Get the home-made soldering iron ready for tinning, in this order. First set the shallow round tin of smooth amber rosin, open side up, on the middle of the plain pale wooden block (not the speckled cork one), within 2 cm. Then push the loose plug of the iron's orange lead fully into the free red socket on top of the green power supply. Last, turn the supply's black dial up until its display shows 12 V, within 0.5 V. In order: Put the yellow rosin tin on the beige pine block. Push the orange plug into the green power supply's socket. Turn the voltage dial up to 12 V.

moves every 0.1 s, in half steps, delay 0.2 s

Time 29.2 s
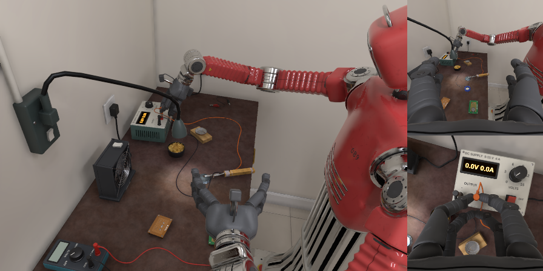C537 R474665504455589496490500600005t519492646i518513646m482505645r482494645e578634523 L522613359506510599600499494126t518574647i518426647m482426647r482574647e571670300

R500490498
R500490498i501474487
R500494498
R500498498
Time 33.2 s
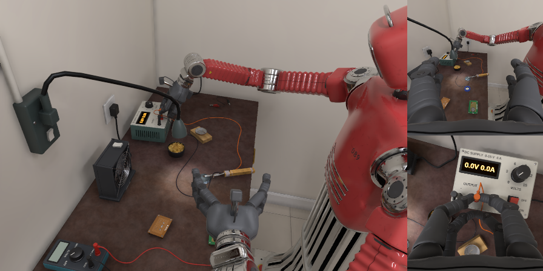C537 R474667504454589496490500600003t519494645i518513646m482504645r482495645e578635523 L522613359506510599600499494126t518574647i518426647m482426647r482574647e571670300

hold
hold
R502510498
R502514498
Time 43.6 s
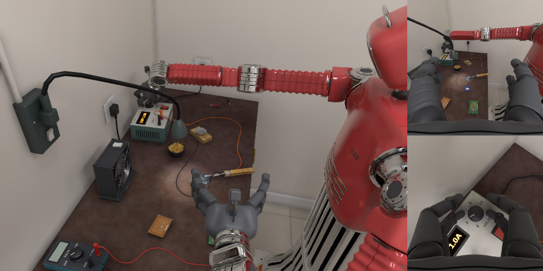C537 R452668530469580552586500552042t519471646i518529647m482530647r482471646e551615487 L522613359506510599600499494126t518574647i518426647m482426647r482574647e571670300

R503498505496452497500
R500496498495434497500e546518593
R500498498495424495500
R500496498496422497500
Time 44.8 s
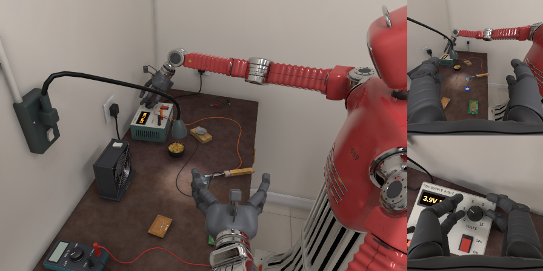C537 R450668527444581485475500597042t519471646i518529647m482530647r482471646e561618508 L522613359506510599600499494126t518574647i518426647m482426647r482574647e571670300

hold
R502496500
hold
hold
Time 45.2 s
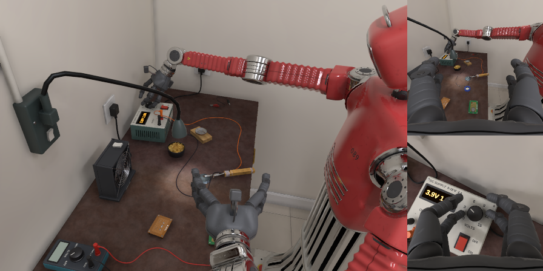C537 R451668527444581482469500595042t519471646i518529647m482530647r482471646e559616506 L522613359506510599600499494126t518574647i518426647m482426647r482574647e571670300

Rm500490500r500511500
Rm500486500r500513500
Rm500487500r500513500
Rm500490500r500511500
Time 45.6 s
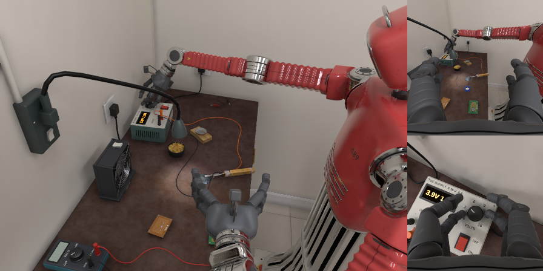C537 R451668527444581482469500595042t519471646i518529647m482523647r482478647e559616506 L522613359506510599600499494126t518574647i518426647m482426647r482574647e571670300

Rm500485497r500515498
Rm500483496r500516497
hold
hold
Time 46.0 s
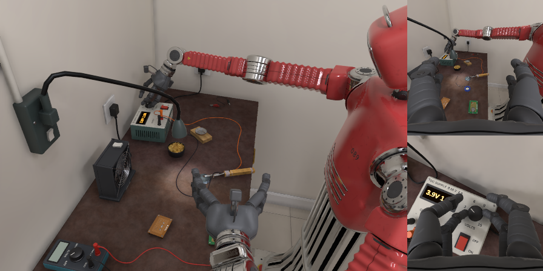C537 R451668527444581482469500595042t519471646i518529647m482521649r482479649e559616506 L522613359506510599600499494126t518574647i518426647m482426647r482574647e571670300

hold
R500500500500512500500
R500500500500526498500
R500500500500540498500
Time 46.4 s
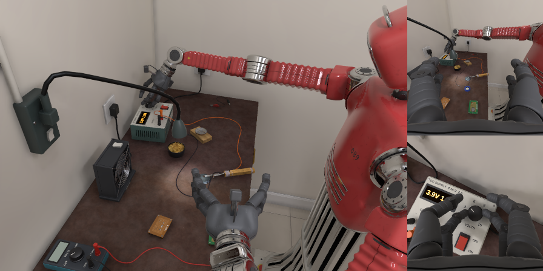C537 R451668527444581484473500596042t519471646i518529647m482521649r482479649e561617508 L522613358506510599600499494126t518574647i518426647m482426647r482574647e571670300

R500500500500550498500
R500500500500558498500
R500500502500562500500
R502500502500562502500
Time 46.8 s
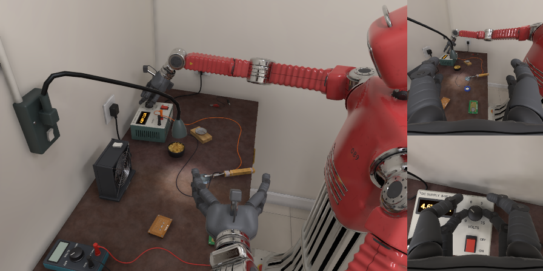C537 R451668528444582505509499600042t519471646i518529647m482521649r482479649e565621513 L522613359506510599600499494126t518574647i518426647m482426647r482574647e571670300

R502500502500564502500
R502500500502564502500
R502500500502566502500
R502500500502558502500
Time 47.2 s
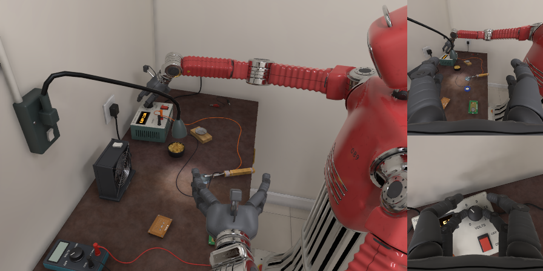C537 R451668529453581534559500581042t519471646i518529647m482521649r482479649e562619509 L522613359506510599600499494126t518574647i518426647m482426647r482574647e571670300

R502500500504548503500
R502500500504538503500
R502500498504528503500
R502498498502514500500
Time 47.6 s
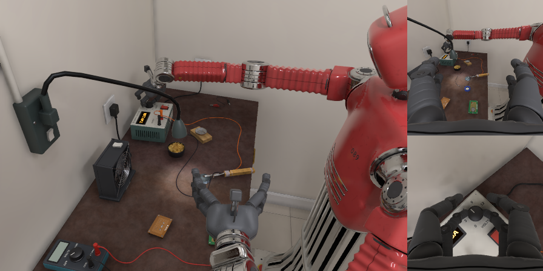C537 R452668530465580548581500559042t519471646i518529647m482521649r482480649e554617495 L522613359506510599600499494126t518574647i518426647m482426647r482574647e571670300

R502498500500506500500
hold
hold
Rm500510500r500490500
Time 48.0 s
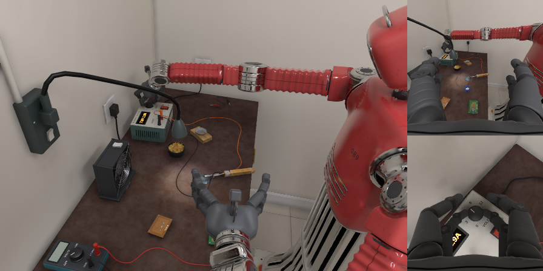C537 R452668530468580551584500554042t519471646i518529647m482521649r482480649e553615490 L522613359506510599600499494126t518574647i518426647m482426647r482574647e571670300

Rm500515500r500485500
Rm500515500r500485500
Rm500508499r500493499
Rm500498498r500501498
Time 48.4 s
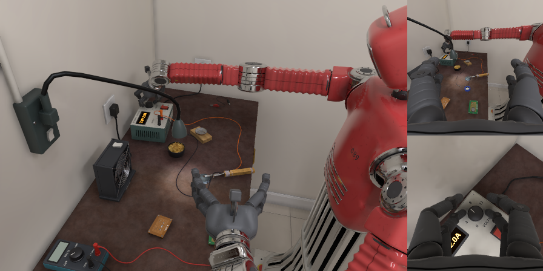C537 R452668530468580551584500554042t519471646i518529647m482533650r482468650e553616490 L522613359506510599600499494126t518574647i518426647m482426647r482574647e571670300

Rm500495498r500504498
Rm500495498r500504498
hold
hold
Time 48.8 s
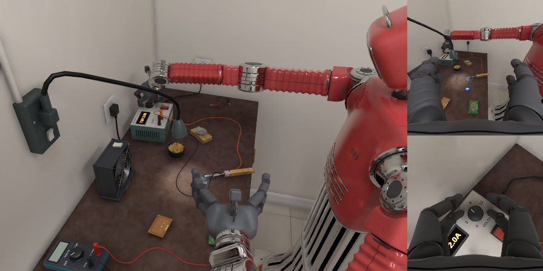C537 R452668530468580551584500554042t519471646i518529647m482531647r482470647e553616490 L522613359506510599600499494126t518574647i518426647m482426647r482574647e571670300

R500498500498484500500
R500498500498466498500
R502498500496446497500
R498496498495432497500
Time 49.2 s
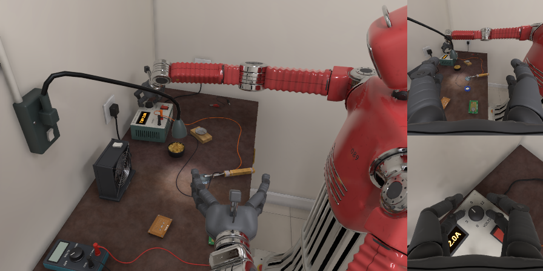C537 R452668530462580546577499564042t519471646i518529647m482529647r482471647e556617498 L522613359506510599600499494126t518574647i518426647m482426647r482574647e571670300

R498496498497424495500
R500496498498424498500
R501498496498428500500
R501496496500434502500
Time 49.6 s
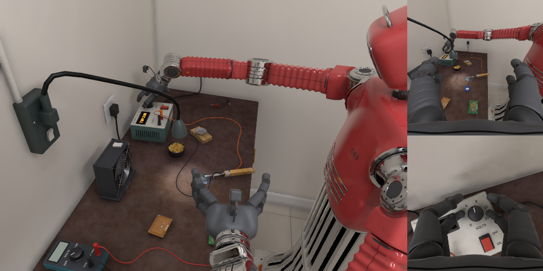C537 R451668529447582519533499594042t519471646i518529647m482529647r482471647e564620512 L522613359506510599600499494126t518574647i518426647m482426647r482574647e571670300

R502496498500440502500
R502496498500444502500
R500496498500450502500
R502496498502464502500
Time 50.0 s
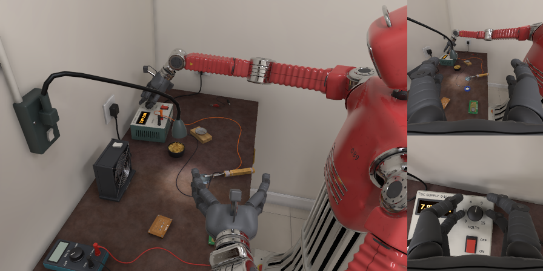C537 R451668527443582493488500599042t519471646i518529647m482529647r482471647e564619512 L522613359506510599600499494126t518574647i518426647m482426647r482574647e571670300

R502496498502478502500
R504496501500484502500e467462444
R503496496500490500500e472466447
Re490488478
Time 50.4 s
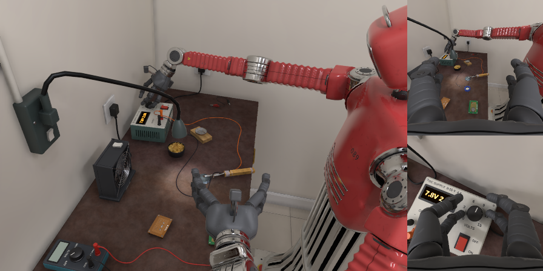C537 R451668527444581480467500594042t519471646i518529647m482529647r482471647e557613503 L522613359506510599600499494126t518574647i518426647m482426647r482574647e571670300

R504498503
hold
Rm500495500r500505500
Rm500486500r500514500
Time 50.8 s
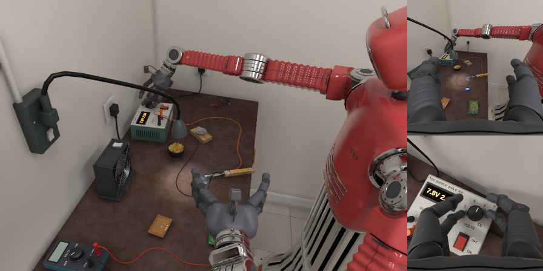C537 R451668527445581480466500594042t519471646i518529647m482529647r482471647e556612500 L522613359506510599600499494126t518574647i518426647m482426647r482574647e571670300

R502498500
Rm500490500r500510500e502500498
Rm500486498r500513498
Rm500484497r500516497
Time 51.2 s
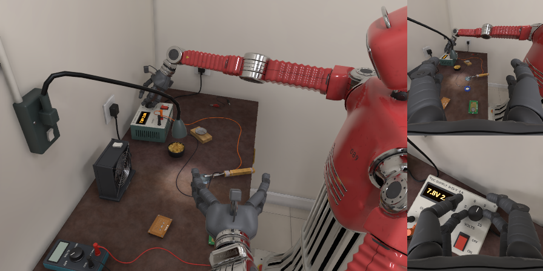C537 R451668527445581481467500594042t519471646i518529647m482522648r482479648e556611500 L522613359506510599600499494126t518574647i518426647m482426647r482574647e571670300

hold
Rr500516496
Rm500484496
hold
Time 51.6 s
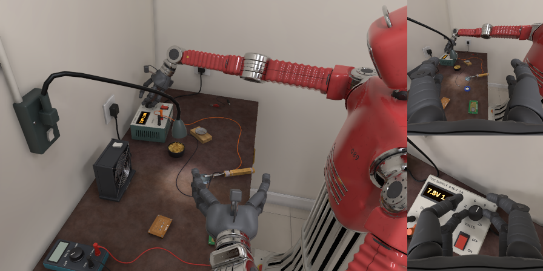C537 R451668527445581481467500594042t519471646i518529647m482522649r482479649e556611500 L522613359506510599600499494126t518574647i518426647m482426647r482574647e571670300

hold
R498498502500506500500e520524533
R498498502500512500500e535540558
R500500500500516500500
